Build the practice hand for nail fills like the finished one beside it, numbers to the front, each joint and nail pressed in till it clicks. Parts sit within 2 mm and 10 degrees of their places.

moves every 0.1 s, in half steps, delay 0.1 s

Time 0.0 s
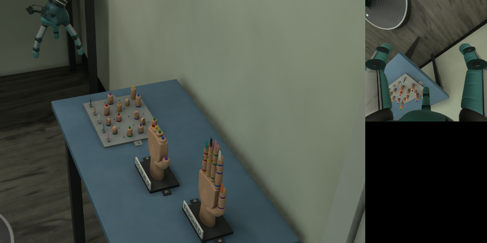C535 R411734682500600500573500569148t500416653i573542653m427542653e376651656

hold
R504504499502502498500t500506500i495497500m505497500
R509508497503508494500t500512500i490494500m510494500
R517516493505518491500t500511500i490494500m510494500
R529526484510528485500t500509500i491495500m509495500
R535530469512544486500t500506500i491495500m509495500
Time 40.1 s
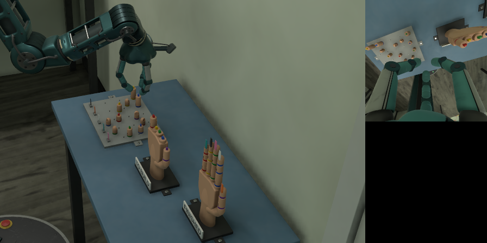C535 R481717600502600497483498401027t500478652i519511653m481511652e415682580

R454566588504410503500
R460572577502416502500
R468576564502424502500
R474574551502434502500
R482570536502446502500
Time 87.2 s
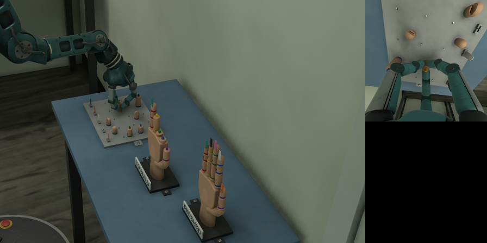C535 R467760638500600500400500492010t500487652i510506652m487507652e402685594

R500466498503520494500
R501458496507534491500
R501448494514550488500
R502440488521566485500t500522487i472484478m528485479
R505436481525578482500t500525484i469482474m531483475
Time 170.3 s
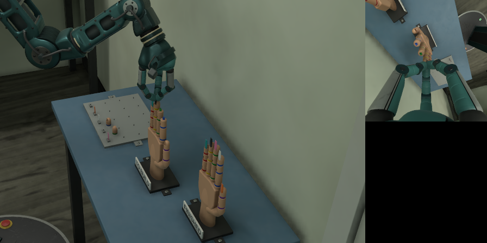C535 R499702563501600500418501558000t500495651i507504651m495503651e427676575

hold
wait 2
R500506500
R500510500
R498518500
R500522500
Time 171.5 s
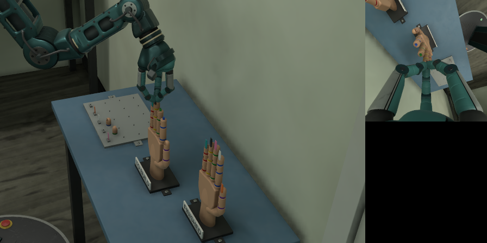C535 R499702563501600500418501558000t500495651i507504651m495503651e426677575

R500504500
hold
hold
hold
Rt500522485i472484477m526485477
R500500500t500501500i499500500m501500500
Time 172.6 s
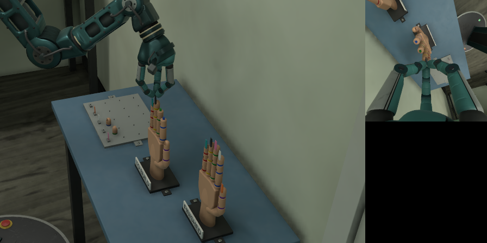C535 R497696566501600500416501555003t500491651i510506651m492505651e427676576

R462492549500486500500t500490501m492504501
R454506562500482500500
R449514571500478502500m496502501
R439526584500474502500t500498500
R431538593502468500500
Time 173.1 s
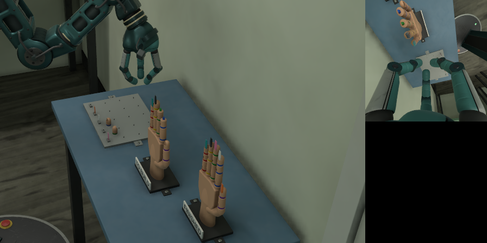C535 R484699583501600500408501539020t500481652i516509652m484509652e416682582

R427548596502464500500
R427554594500462502500
R429560592500462502500
R431566591502460500500
R436572587502460500500
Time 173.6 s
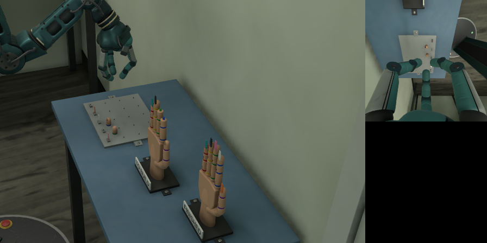C535 R464714609501600500400501503021t500481652i517510652m484509652e394688583

R439580582502462500500
R444584574502466500500
R451586565502470502500
R464582549502474502500
R474574535502480500500
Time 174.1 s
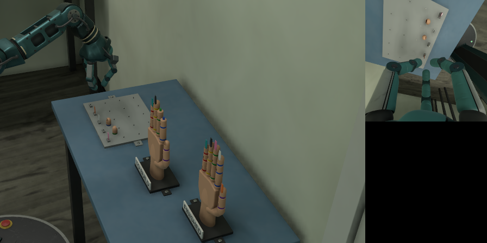C535 R449739628500600499404499470021t500481652i517510652m484509652e385689579

R484564524502484500500
R492552515502488500500
R495542509502492498500
R497536504500494498500
R500524500500496500500
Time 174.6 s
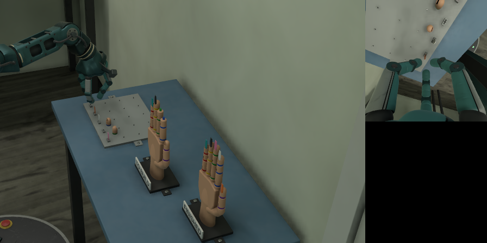C535 R447751631500600500408500462021t500481652i517510652m484509652e384689578

R500510500
hold
R500502500
hold
hold
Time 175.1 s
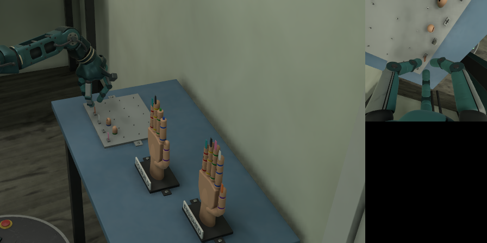C535 R447753631500600500408500461021t500481652i517510652m484509652e384689578

hold
R502510500
R502520500
R500524500
R500522500
R500516500
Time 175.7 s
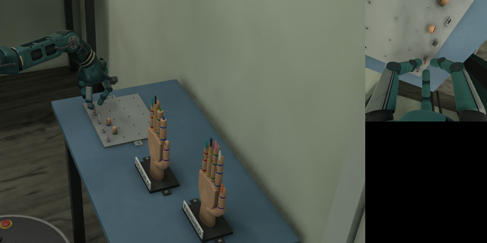C535 R447757631500600500408500461021t500481652i517510652m484509652e384689579

R500510500
hold
R500502500
hold
hold
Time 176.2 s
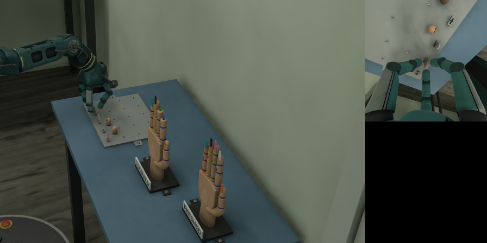C535 R447759631500600500408500461021t500481652i517510652m484509652e385689579

hold
Rt500504500i497498500m504498500
hold
Rt500504500m504498500
Rt500504500i497498500m504498500
Rt500504500i497498500m504498500
Rt500504500i497498500m504498500
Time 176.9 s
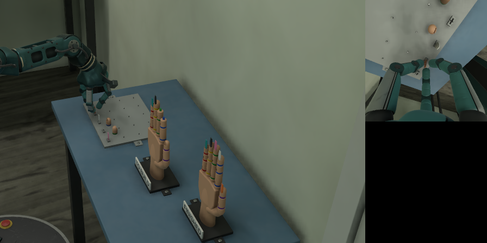C535 R447759631500600500408500461009t500487652i512507652m490506653e385689579

Rt500504500i496498500m504497500
Rt500504500i496498500m504497500
Rt500504500i496498500m505497500
Rt500499500i496498500m500500499
Rt500508496i490494494m512493493
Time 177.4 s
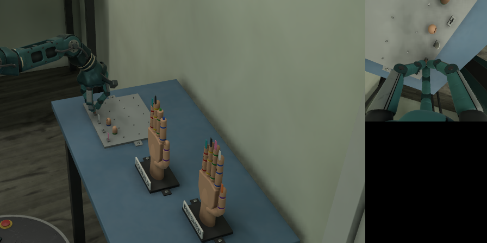C535 R447759632500600500408500461003t500489653i508505653m492505653e385689579

Rt500525483i471483475m531482473
Rt500537470i460477454m542476452
Rt500532476i465480464m536479462
R500494500t500530478i468481468m534480465
R502484500
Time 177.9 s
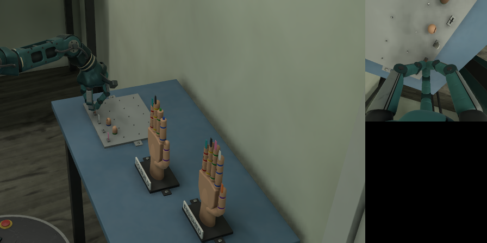C535 R447758631500600500408500461000t500492652i506503651m495503651e384689579

R502474498502508498500m534480465
R500466498503520496500
R501458496507534493500
R504448490514550490500
R507440481518566487500t500532475i466480465m536478462
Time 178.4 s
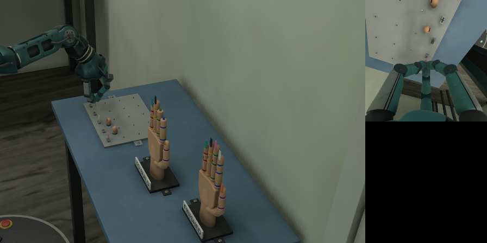C535 R448748630506600506401506486000t500492652i506503651m495503651e382689576

R514434476525580484500t500535471i463478458m539477455
R517434470531588483500t500538467i460476452m541475448
R519438467537590483500t500539465i459476449m542475445
R522444463539588486500m542475445
R524448463542586488500m542475445
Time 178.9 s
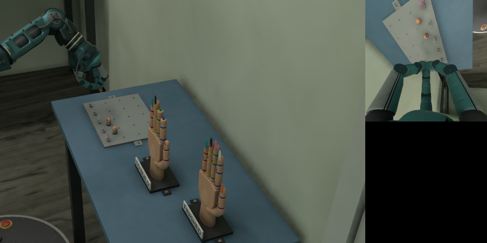C535 R453730622532592521424511564000t500492651i506503651m495503651e378688572

R524452461546584489500
R524456459548584491500
R524460459552582492500
R526460460554580492500
R527462458557578495500
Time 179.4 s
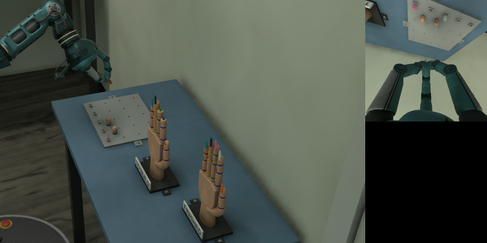C535 R461718611559576526492473596000t500492651i506503651m495503651e377688572

R527464458561576495500i460476449m542475445
R527466456561574497500i460476449m542474445
R529468456563572498500i460476449m542474445
R531468456567572498500i460476449m542474445
R531468454569570500500i460476449m541474445
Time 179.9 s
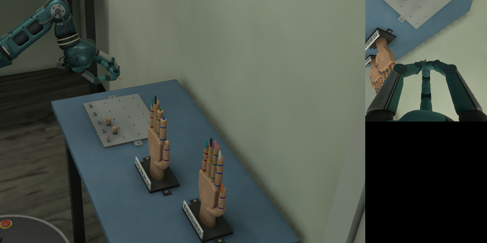C535 R470707598578559518549423540000t500492651i506503650m495503651e377688575

R532468452569566500500i460476449m541474445
R532470452570566503500i460475449m541474445
R532470452572566505500i460475449m541474445
R534472451572566507500i460475449m541474445
R536474449571566509500i460475449m541474446
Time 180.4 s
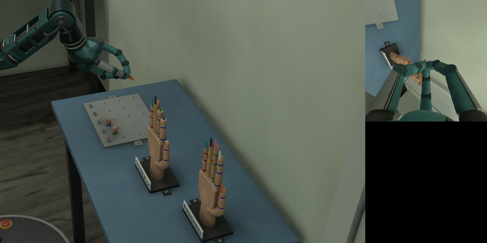C535 R478699585583555505553425459000t500492651i506503650m495503651e383689577

R536474449569566511500i460475450m541474446
R536474449569566513500i460475450m541474446
R537476447568568517500i460475450m541474446
R539478445565570522500i460475450m541474446
R539480445561572526500t500537467i461476453m540474449
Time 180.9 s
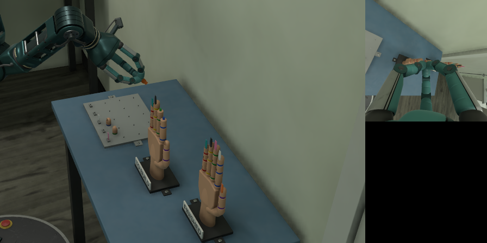C535 R489692568570571493506484402000t500492651i506503651m495503651e397687573

R541484446556572529500t500533473i465478462m536476459
R541488444554574533500t500530478i470480470m532478467
R541490444547576536500i470480469m532478466
R541494442543576539500i469479469m532477466
R538502447536570540500t500534473i466478463m536476460
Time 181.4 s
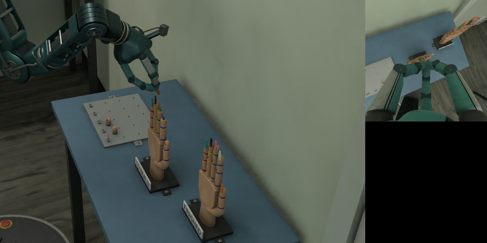C535 R500690553535593492439516423000t500492651i506503651m495503651e418680564

R533512455528562541500t500537468i463476456m539474452
R528518464521552538500t500539464i460475450m541473446
R520524473513542532500i460475450m541473446
R511528483510534526500i460475450m541473446
R505530493507524519500t500539465i460475450m541473446
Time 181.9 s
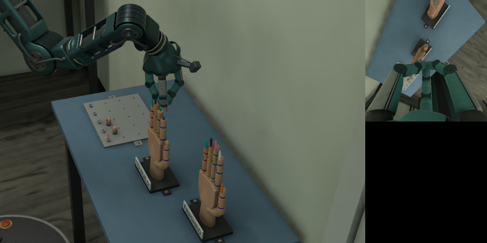C535 R505696545504600500411503455000t500492651i506503650m495503651e432670558

R502540498502514512500t500537468i462475454m540474450
R500554500t500533473i466477463m536475459
R500560500500502500500t500530478i470479470m532477467
R500556500t500531477i470479470m532477467
R498548500i470479470m532477467
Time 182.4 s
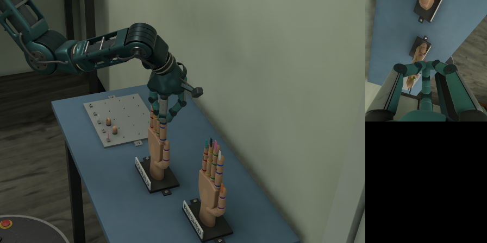C535 R505710545498600501408498462000t500492651i506503651m495503651e431672559

R498538500i470479470m532477467
R500528500i470479470m532477467
R500516500i470479470m532477467
R500506500i470479470m532477466
R500502500i470479470m532477466
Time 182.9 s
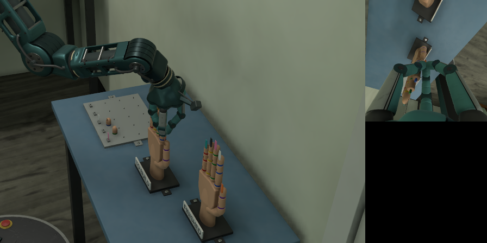C535 R505716545498600501408499462000t500492651i506503651m495503651e429673560

Ri470479470m531477466
Rt500531476i470479470m531477467
R500500500i470479470m531477467
Ri470479470m531477467
Ri471479471m531477467
Ri471479471m531477467
Ri471479471m531477467
R500502500500496502500i471479471m531477467
R500504500497490504500i471479471m531476467
R502508500495490503500i471479471m531476467
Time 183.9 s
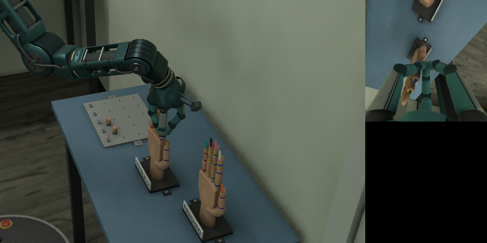C535 R505717545497600499410497457000t500492651i506503651m495503651e430672560

R502510500498494502500t500532476i471479471m531476467
R502510500i471479471m531476467
R502508500i471479471m531476467
R502508502i471479471m531476467
R500508502t499532475i471479471m531476467
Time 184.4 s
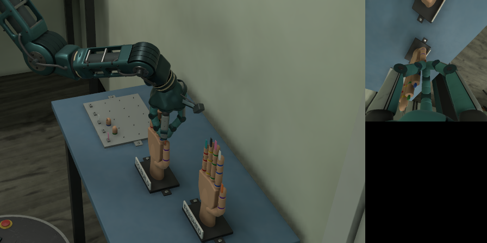C535 R506720545496600499410496456000t500492651i506503651m495503651e431672560

R500508500i471479471m531476467
R500506500i471479471m531476467
R500504500i471479471m531476467
R500504500i471479471m531476467
R500504500i471479471m531476467
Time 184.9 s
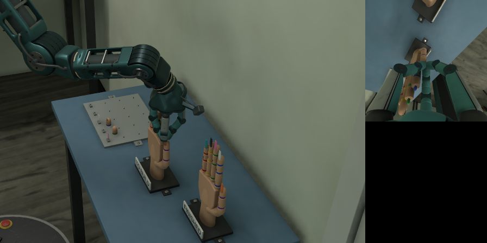C535 R505721545496600499410496456000t500492651i506503651m495503651e430672560

Ri471479471m531476467
Ri471479471m531476467
Ri472479471m531476467
Ri472479471m531476467
Ri472479471m531476467
Ri472479471m531476467
R500502500i472479471m530476467
R500506500i472479471m530476467
R500512500t499533474i472479472m530476467
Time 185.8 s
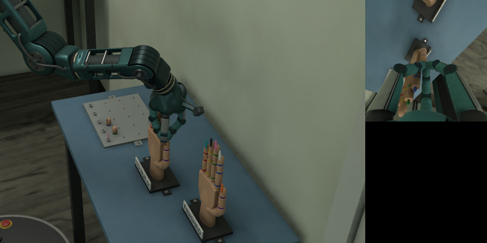C535 R506721545496600499410496456000t500492651i506503651m495503651e430672560

R500520500t499536470i468477466m534474461
R500524500t499538465i465475459m537473454
Rt499541461i462474453m540472447
R500518500t500538466i459476447m543475444
R500510500
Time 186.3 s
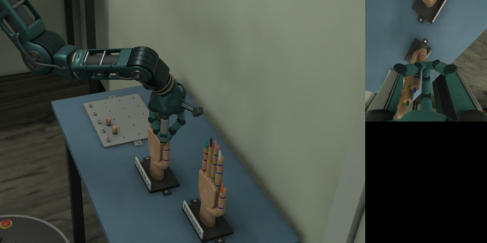C535 R505722545497600499410497456000t500492651i506503650m495503651e430672560

R500504500i459476448
hold
R500502500
hold
hold
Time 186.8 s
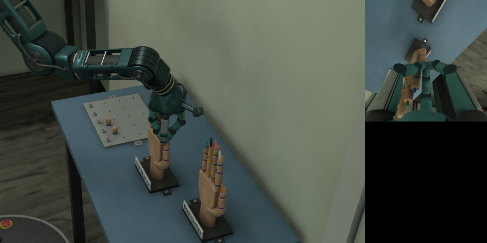C535 R505722545496600499410496456000t500492651i506503650m495503651e430672560

Rt500535471i461478455m540477452
Rt500538467i459476448m542475445
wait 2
Rt500522486i474485478m527484477
R500500500t500499500i499500500m501500500
R500490500i501500500m499500500
R500480500t500499500i501501500m499501500
R502466500t500500499i501500499m499500499
R500454500t500498499i502501499m498501499
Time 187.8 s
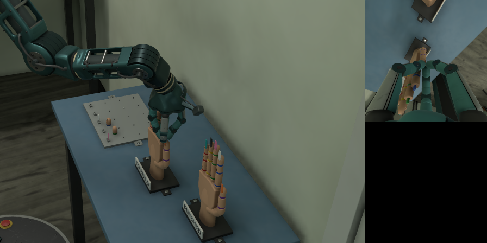C535 R505719545496600499410496456002t500490651i508504651m493504652e431672560

R500442500t500490501i508505501m491505500
R500434500i509505501m490506500
R499430504500496502500i508505501m491505501
R495432509500490502500i505503501
R484444528500484500500t500499500
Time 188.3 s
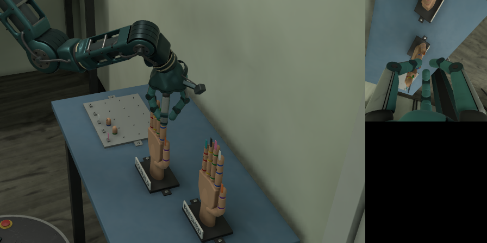C535 R505702546496600498411496454022t500480652i516510652m483510652e435668559

R470458550502478500500t500499500
R452482576502468500500
R441502594500460500500
R436524601500452500500
R438540602502448500500
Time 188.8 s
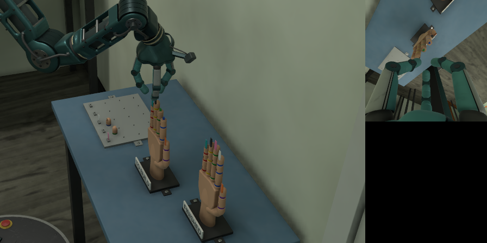C535 R494696564498600497428496431025t500479652i518510652m482510652e428675567

R440554600502446500500
R441564594502446500500
R444572588504444501500
R446580585504444501500
R452588578504448499500
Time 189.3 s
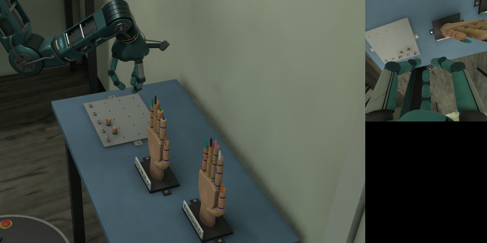C535 R476715592499600498478498403025t500479652i518510652m482510652e412684577

R457594568504450499500
R465596555502456500500
R473594542502462500500
R484586528502470500500
R490576515502476500500
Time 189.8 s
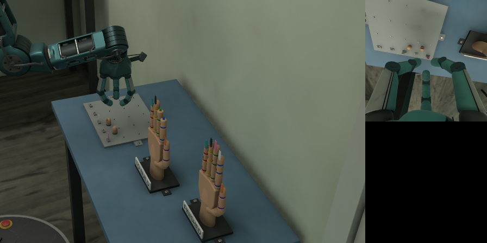C535 R467738606500600499515499401025t500479652i518510652m482510652e405686580

R495562505502484500500
R500552502500492500500
R502542500500498498500
R500532500
R500520500
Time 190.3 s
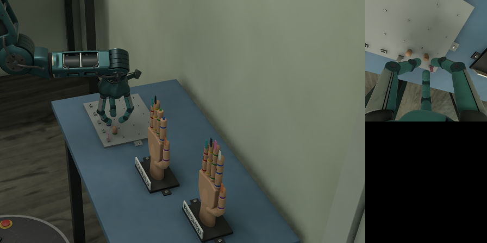C535 R466754607500600500525500403025t500479652i518510652m482510652e406685581

R500510500
R500504500
hold
hold
R500500500
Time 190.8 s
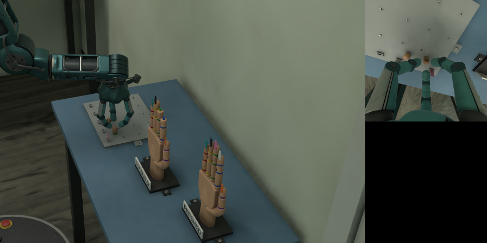C535 R466756607500600500525500403025t500479652i518510652m482510652e406685581

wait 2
R500510500500498500500
R500520500
R500524500
R500524500
R500518500
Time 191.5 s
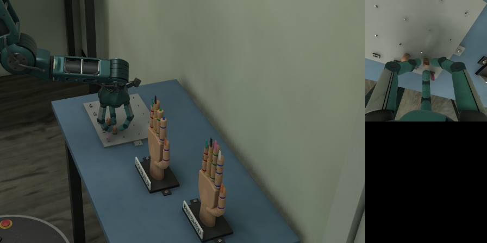C535 R466761607500600500525500403025t500479652i518510652m482510652e408685581

R500510500
hold
R502502500
hold
hold
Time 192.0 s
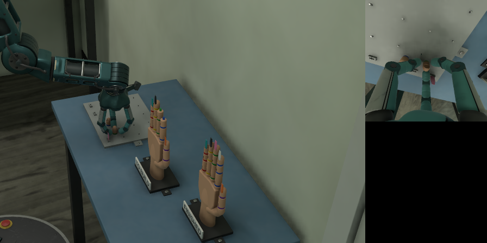C535 R466762607500600500526500403025t500479652i518510652m482510652e408685581

hold
Rt500505500i495497500m504497500
Rt500510500i491495500m508495500
Rt500510495i486492493m514492493
Rt500501500i499499500m501499500
Rt500509496i488493494m511493494
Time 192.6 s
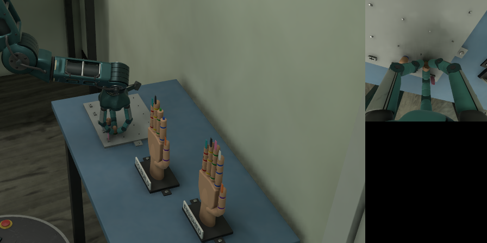C535 R466762607500600500525500403012t500485651i512507652m488507651e408685581

Rt500524487i471483479m528484480
Rt500537473i458476456m542476457
Rt500539468i456474448m544475449
R500494500t500537469i457475450m543475451
R500484500t500535471i457475452m543475452
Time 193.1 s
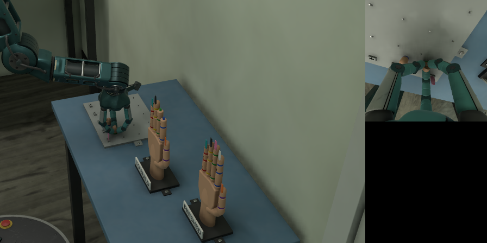C535 R466762607500600500525500403008t500489650i511506651m489507651e408685581

R498474498500494498500t500535472m543475453
R498464498503484494500t500535471i457475450m544475450
R500452498504474484500
R501442496506464475500
R502430490504452464500t500536471i456475449m544475449
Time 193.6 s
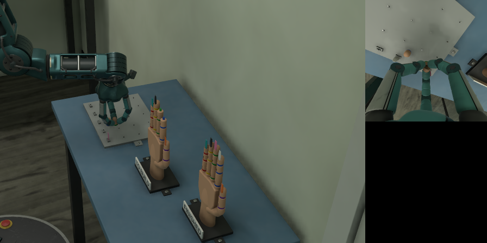C535 R467748606515599505547498412008t500489650i511506651m489507651e402686580

R505420483497440451500
R510416477490432444500
R514418474481430438500
R517422470471432439500
R519426467459436441500
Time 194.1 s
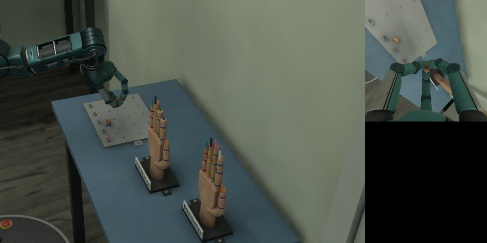C535 R471728601555582514577456453008t500489650i511506651m489507651e389688578

R524428465448440443500
R526432462439444448500
R529434458432448457500
R533434455424452468500
R538438449418454479500
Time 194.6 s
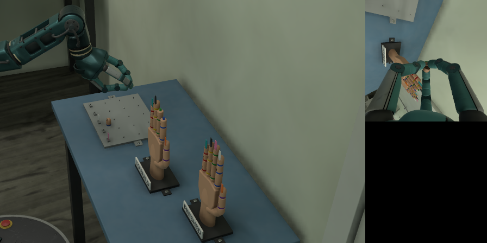C535 R479708589580559510554421530008t500489650i511506651m489507651e384689577

R543442446416456493500
R545446446420458508500
R542452448428458523500
R543462446438460535500
R545468446447458542500
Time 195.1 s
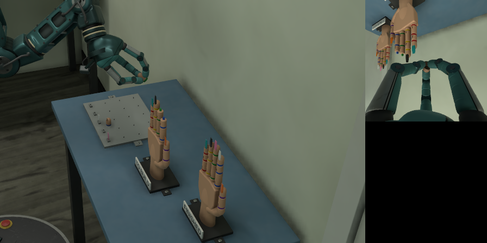C535 R491693573568574499529475592008t500489650i511506651m489507651e402686581

R545478446456456552500
R543488444467456560500
R540500448479458559500t500535472i456476449m544475449
R535516457487462557500
R523526469494468550500
